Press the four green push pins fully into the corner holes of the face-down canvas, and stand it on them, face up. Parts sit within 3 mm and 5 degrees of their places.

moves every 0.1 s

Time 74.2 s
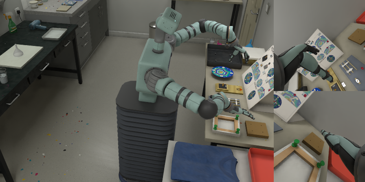C535 R649765556519598510596483478024t546587563i522620581m503628586e583698497 L661706626500600500402500521081t513510603i518411604m503410605e616678701

hold
hold
hold
Rt503499501i500499502
Rt515485509i499493509m500495506
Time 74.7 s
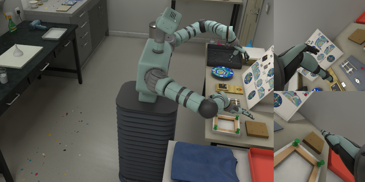C535 R649765556518598510596484478025t547587563i522620581m503628586e583697498 L661706626500600500402500521081t513510603i518411604m503410605e616678701

Rt518461524i498485514m500483513
Rt501438536i496473519m500473516
Rt466424534i497479514m500470513
Rt453438520i498486508m500483507
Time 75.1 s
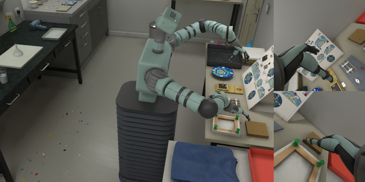C535 R649765556518598510596484478058t554529599i518597601m503602602e583697498 L661706626500600500402500521081t513510603i518411604m503410605e616678701

Rm500489503
Rt479483498i500495502m500494501
Rt491491498i500497501
R498499501500500501500t495506500i500493502m500492500 L498499499500501500500t500495501i500505501m500506500
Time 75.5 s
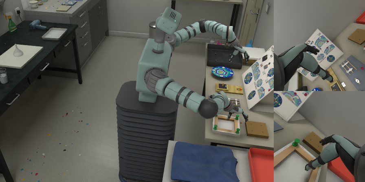C535 R649765556518598510596484478080t515492604i518589604m503591605e583697498 L661706626500600500402500521081t513510603i518411604m503410605e616678701

R496499502t497514500i500489501m500488500 L497498498500503500500t500489501i500511501m500511500
R492499503499500502500t499512501i500485501m500488500 L495498495500506499500t500489501i500512501m500512500
R487500505498501503500t500508500i500488500m500488500 L492498491501510498500t500488500i500511500m500512500
R484500506498501504500i500491500m500489500 L490498489501513498500t500489500i500511500m500512500
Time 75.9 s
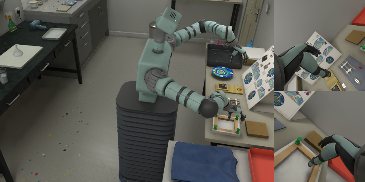C535 R647765557516598509597487478060t513504607i518576606m504578605e584697498 L659706625501600500404501527064t513500605i518423606m503422605e616679701

R480501508498501505500t500502498i500496500m500495500 L489498488501515498500t500497500i500501500m500501500
R478501509497502505500t500498499i500500499 L488499487501516498500t500486499i500509499m500505499
R477501509497502505500t500502500i500496500m500498500 L488499487501516498500t500496500i500503500m500503500
R477501509497501505500i500498500e507496509 L489498487501516498500t500490499i500506499m500505499
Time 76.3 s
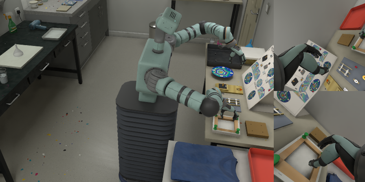C535 R638766561509599505597492476053t513505604i518570605m504571605e585697500 L655706619504600502413503549044t513488605i518432605m504430605e617681701

R477501509497501505500t500502500m500499500 L489498487501516498500t500502500i500499500m500502500
R478501509498502505500t500506500i500497500m500498500 L489498487501516498500t500503500
R479502509498501504500t499500500i500501500m500499500 L489499488501515498500
R482501507498500503500t500504500i500498500m500498500 L489499488500514498500
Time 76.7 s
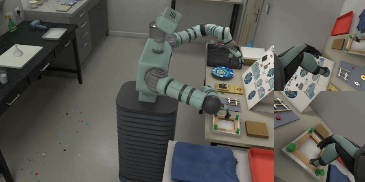C535 R627768565501600501597499474046t513509605i518567605m504569605e588696504 L650706613508600502429505571043t513488604i518433605m504433605e619684699

R486500505t500501500i500502500m500500499 L491499490500512499500
R490499504t500501500i500501500m500500499 L494498494501508499500
R494499502m500501500 L496498497
L497498499500501500500
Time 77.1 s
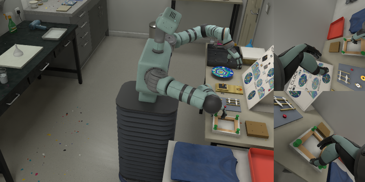C535 R623768567500600500597500474045t513510605i518568605m504568605e589696505 L648706610510599502439505579044t513489604i518432605m504433605e619685698

hold
L499499500
hold
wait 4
L498497500
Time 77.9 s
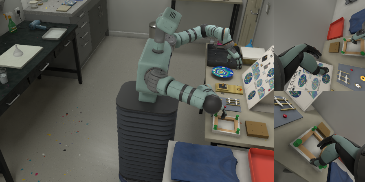C535 R623768567500600500597500474046t513510605i518568605m504569605e589696505 L648706610510599501439505579044t513489604i518432605m504433605e619685698

hold
hold
hold
R499503500
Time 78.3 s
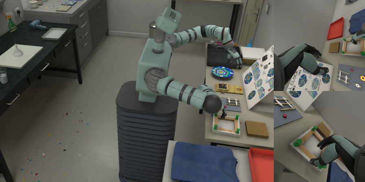C535 R623768567500600500597500474046t513510605i518568605m504569605e589696505 L647706610510599501439505579044t513489604i518432605m504433605e619685698

R499508500t500503500i500497500m500497500
R498516500500501500500t500505500i500495500m500495500
R498522499i500495500m500495500
R499522499t500505500i500495500m500495500
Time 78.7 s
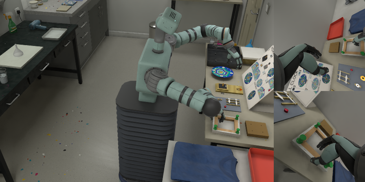C535 R623777567500600500596500473037t513514605i518564605m504564605e589702506 L647706610510599501439505579044t513489604i518432605m504433605e619685698

R499517500t500504500i500495500m500495500
R498510500t500504500i500495500m500495500 L498498500
R499504500t500505500i500495500m500495500
Rt500505500i500495500m500495500
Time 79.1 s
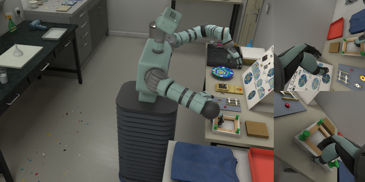C535 R623781567500600500596500473027t513519605i518558606m504558605e589706506 L647706610510599501439505579044t513489604i518432605m504433605e619685698

Rt499500500i500501500m500495500
Rt500508498i500495499m500498499
Rt501517495i500489497m500496498
Rt502524492i499485495m500494497
Rm500493497
Rt502523492i499484495m500492497
R499498500
R499495500
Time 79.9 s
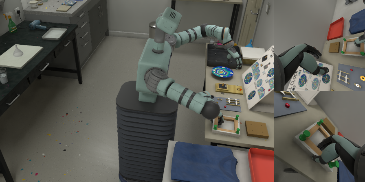C535 R623781567500600500596500473024t513521604i517557605m503558605e589706506 L647706610510599501439505579044t513489604i518432605m504433605e619685698

R499491499501500500500
R498485498503500499500e498488494
R498478498505499498500
R499472497508498496500
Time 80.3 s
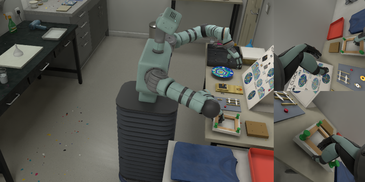C535 R623776567501600503596500473024t513521604i517557605m503558605e587701503 L647706610510600501439505579044t513489604i518432605m504433605e619685698

R499470496513498495500
R498470495516498494500
R498470494517497493500 L498499499
R498471494517497493500 L498499497500502499500
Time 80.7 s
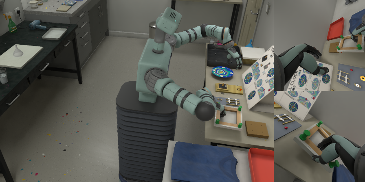C535 R623764566508597523597498476024t513521604i517558605m503558605e576696491 L647706610510599501439505579044t513489604i518432605m504433605e619685698

R499473495517497493500 L497500494500503499500
R499478496518497493500e470497481 L494503489499506499500
R499484497518497493500e472502484 L492504483499510498500
R499490498518497493500e473511486 L491505478499513497500
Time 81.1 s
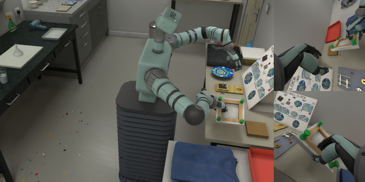C535 R623752564517584551598493480024t513521604i517558605m503558605e563695482 L645707605512599500447507585044t513489604i518432605m504433605e621687695

R499496498518497493500e474519488 L490507475499514496500
R499499498518498492500t501521493m501491497e476523491 L489507475498515496500
R498501498518498492500 L489507475498515497500
R498501499517497493500 L490507475498515497500
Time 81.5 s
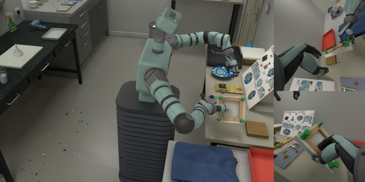C535 R623752564523565573597487481023t514521604i517558605m504558605e552704478 L641711593517598494468511594044t513489604i518432605m504433605e624694687

R498501500517497493500e472544500 L489507475498515497500
R499500500518497493500 L489506476498515496500
R499500499518497493500 L489506476499514496500
R499501500518497492500 L489507475499514497500
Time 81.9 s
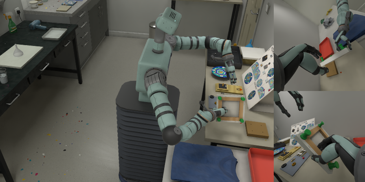C535 R623752564523541588597482482023t514521604i517558605m504557605e539724479 L637714581520597488491514599044t513489604i518432605m504433605e626699678

R499502500518498492500 L490507475498515497500
R499501500517498493500 L490507476498515497500e501518477
R499501501517498493500 L490506477498514496500
R500500501515498494500t498522493e486536531 L491505480498512497500
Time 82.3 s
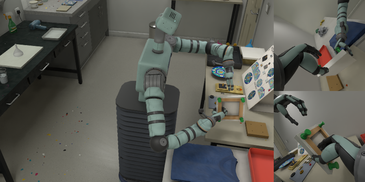C535 R622752564523514596595477481023t515521604i517558605m504557605e526747492 L633718570521596481514516598044t513489604i518432605m504433605e627706668

R500500501512499495500 L492504484499510498500
R499499502508499496500 L495502491499507498500
L497501497
R499498502501500499500 L499499500
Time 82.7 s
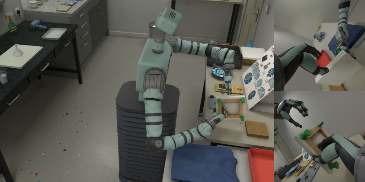C535 R622752564522500598594474479023t514521604i517557605m504557605e524754499 L630720564521595478525517595044t513489604i518432605m504433605e626708663

hold
hold
hold
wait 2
R499498502 L499499503
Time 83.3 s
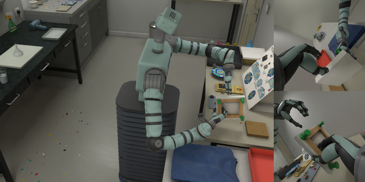C535 R622752564522500598594474479024t514521604i517557605m504557605e524755500 L631720564521595478525517595044t513489604i518432605m504433605e626708663

hold
hold
L499498501
hold
hold
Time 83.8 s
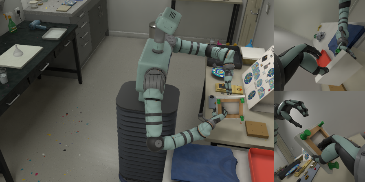C535 R622752564522500598594474479024t514521604i517557605m504557605e524755500 L631720565521595478525517595044t513489604i518432605m504433605e626708664

L502501501500500502500
L505504502500500503500
L506510502499500504500
Rt498522493m500493497 L508516501499499505500t500497500i500503500m500502500
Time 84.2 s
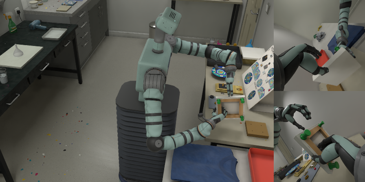C535 R622752564522500598594474479024t514521604i517557605m504557605e524755500 L633724565516596477524518595043t513489604i518432605m504433605e626710664

L506520501t500495500i500505500m500504500
L504521500t500495500i500505500m500504500
L502515500t500495500i500505500m500504500
R499498501 L501509501t500496500i500505500m500504500
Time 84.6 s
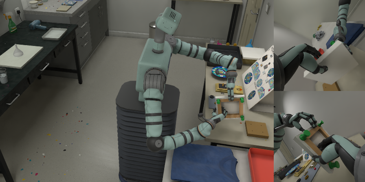C535 R623752564522500598594474479024t512521604i517557605m503557605e524755500 L635732564515596477523519596032t513483604i518439605m504438605e624716664

L500503501500500500500t500496500i500505500m500504500
Lt500496500i500505500m500504500
Lt500496500i500505500m500504500
Lt500496500i500505500m500504500
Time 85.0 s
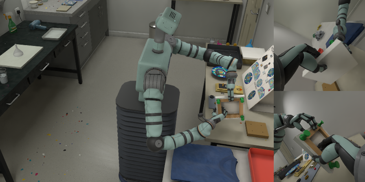C535 R623752564522500598594474479024t512521604i517557605m503557605e524755500 L635733564514596478523519596022t513479604i518445605m504443605e624717664

Lt500496500i500505500m500504500
Lt500496500i500505500m500504500
Lt500496500i500502500m500504500
Lt500501500i500500499m500504501
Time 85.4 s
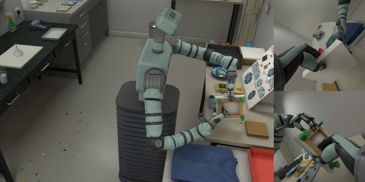C535 R623752564522500598594474479024t512521604i517557605m503557605e524755500 L635732564514596478523519596017t513477605i518448606m504447605e624716664

Lm500504500
Lt501489497i500508498m500502499
Lt502477493i499514496m500504498
Lt503470488i499518493m500506496
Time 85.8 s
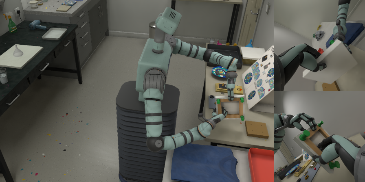C535 R623752564522500598594474479024t512521604i517557605m503557605e524755500 L635732564514596478523519596014t513475604i518449605m504448605e624716664

Rt499517495i500488496m500495498 Lt503473489m500507496
Rt500506499i500496499m500498500 Li499519492m500509496
Rt500499500i500501500m500501500
Rt500499500i500501500
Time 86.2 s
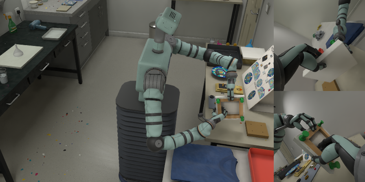C535 R623752564522500598594474479027t513518605i517558605m503558605e524755500 L635732564514596478523519596013t513475605i521450605m503448605e624716664

Rt500499500i500502500m500502500
Rt500499500i500503500m500503500
Rt500495499i500506500m500506500
R499499501t500493499i500507500m500507500
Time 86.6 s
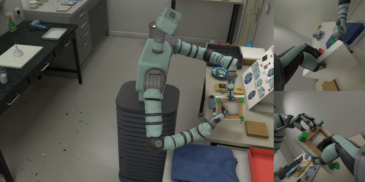C535 R623752564522500598594474479035t512515604i517563605m503562605e524755500 L635733564514596478523519596013t513475605i521450605m503448605e624717664

Rt500495500
hold
R499498500
R498497495t500501500 Lt504472488i496518492
